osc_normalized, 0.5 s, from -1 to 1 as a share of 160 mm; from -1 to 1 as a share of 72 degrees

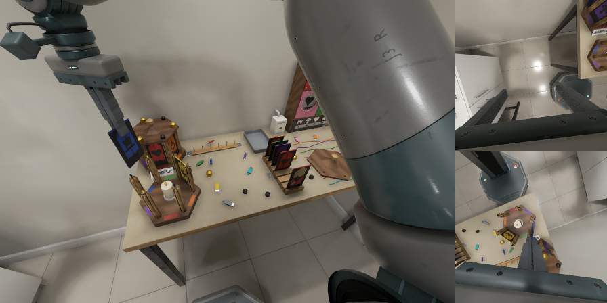R 536 147 292, 0 0 -100, 50 86 0, 1. L 458 536 295, 0 0 -100, 0 -100 0, 128. Base. Head -16 42. Camera 135 -20 526, 71 -21 -67, -27 -96 0

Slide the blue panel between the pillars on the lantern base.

[-0.005, -0.001, -0.178, 0.000, 0.000, 0.000, 1.00, 0.000, 0.000, 0.000, 0.000, 0.000, 0.000, -1.00, 0.000, 0.000, 0.000, 0.000, 0.000]
